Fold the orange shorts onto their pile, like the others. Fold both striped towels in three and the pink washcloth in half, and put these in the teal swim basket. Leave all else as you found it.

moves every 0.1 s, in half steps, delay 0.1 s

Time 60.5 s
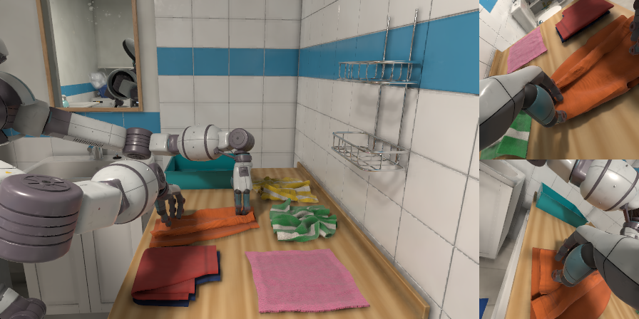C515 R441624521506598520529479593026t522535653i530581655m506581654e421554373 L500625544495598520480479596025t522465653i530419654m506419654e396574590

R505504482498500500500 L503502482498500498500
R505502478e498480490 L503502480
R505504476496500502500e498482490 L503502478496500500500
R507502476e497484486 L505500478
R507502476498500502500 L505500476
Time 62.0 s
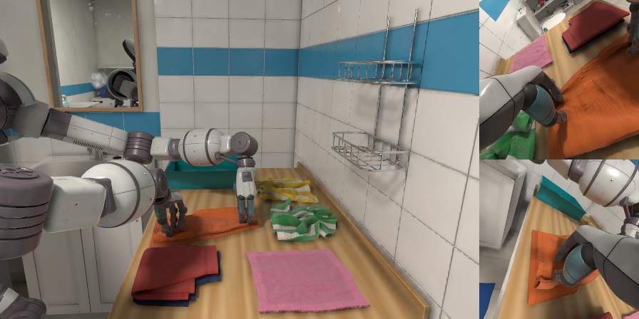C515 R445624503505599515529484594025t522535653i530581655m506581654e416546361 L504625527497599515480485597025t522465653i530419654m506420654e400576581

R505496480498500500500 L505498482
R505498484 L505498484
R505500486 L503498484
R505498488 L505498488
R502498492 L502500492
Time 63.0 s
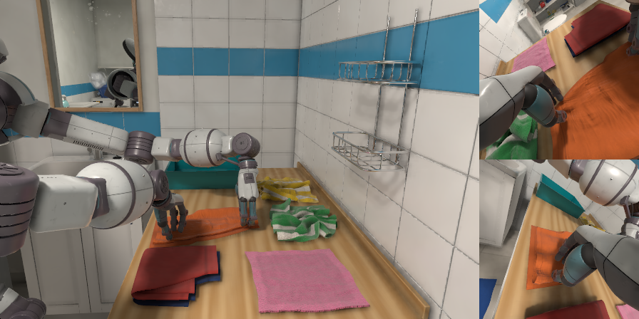C515 R447623497504599514529485594025t522535653i530581655m506581654e414543357 L505624521497599514480486597025t522465653i530419654m506420654e402575578

R500488498t500492500i500507500m500507500 L500488502498496498500t500507500i500493500m500492500
R502482498498504500500t500490500i500510500m500510500 L498482506498494500500t500510500i500490500m500489500
R502482498498506500500t500489500i500510500m500511500 L498480506498494500500t500511500i500489500m500489500
R502480496498508500500t500492500i500508500 L498478508498492500500m500492500
R502478498498508502500 L498478508496490500500
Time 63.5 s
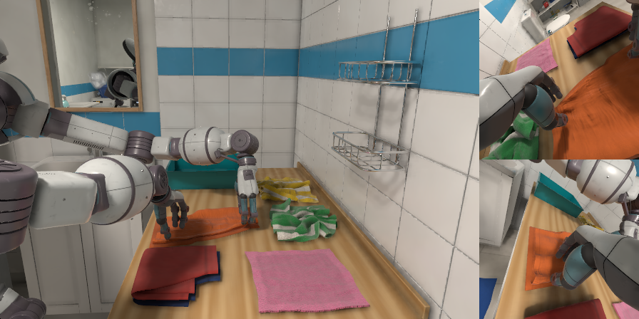C515 R447621497504599512532487594046t521525653i530591655m506592654e414542357 L505621522497599513476487596046t522475653i530409654m506408654e401575580

R504480498496508502500e504482502 L498478510496490498500t500502500
R506482500496508502500 L495480512496490498500
R506488500496512502500 L493486514496484500500
R508490502498516502500 L491492518496478500500
R510494502498520504500 L483494521496472500500
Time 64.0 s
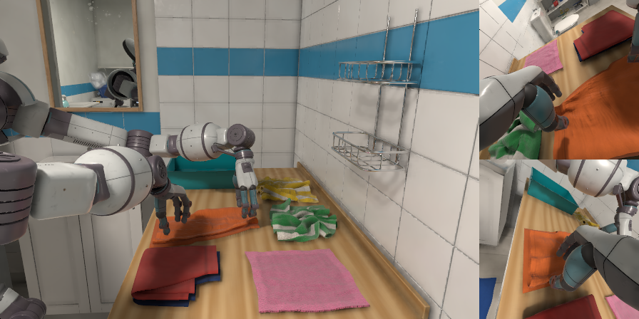C515 R448616496503600509540490591055t521521653i530596655m506595654e415539357 L504616524497600509467490594055t521479653i530405654m506404654e399576585

R514496505500522504500 L477494527494470500500
R518496505500524504500 L468494535494466500500e449514560
R522496507498526504500 L460496536494466500500
R526496507498526504500 L454496538494464498500
R528498509498526504500 L450498538492464500500
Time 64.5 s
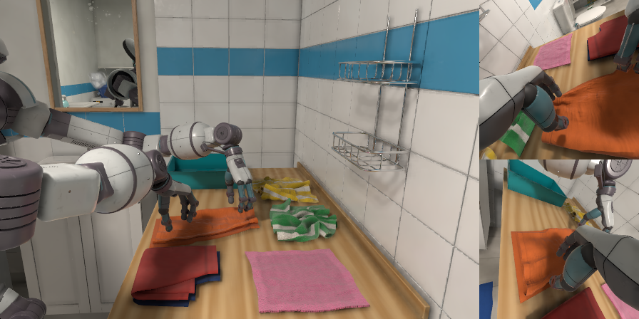C515 R452615497501600508557493582055t521521653i530596655m506595654e416542359 L497614531496600504443494582055t521480653i530405654m506404654e388579597

R528498509500526504500 L448498536492464500500
R528498509500528506500 L449496532494464500500
R526498507498528506500 L449500526494464500500
R524498509498526504500 L453498520494466500500
R522500509498524502500 L457502512494468500500
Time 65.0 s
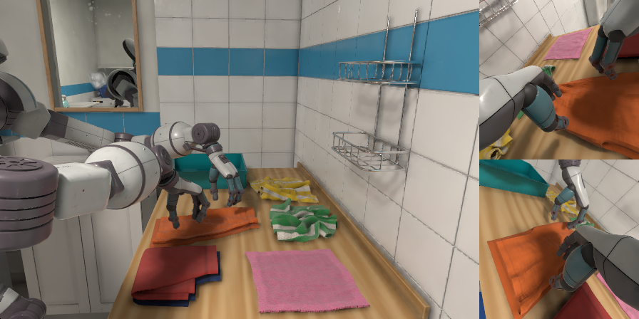C515 R459614499498600507575497566055t521521653i530596655m506595654e419544365 L485613539497600497420499560055t521480653i530405654m506404654e372583611

R520502509500522502500 L462502502496470500500
R518504509500518502500 L466506496498472500500
R516508507500516500500e509502518 L470510497498476500500
R516510509500516498500 L472514497498478500500
R514512509500516500500 L472518497498480500500
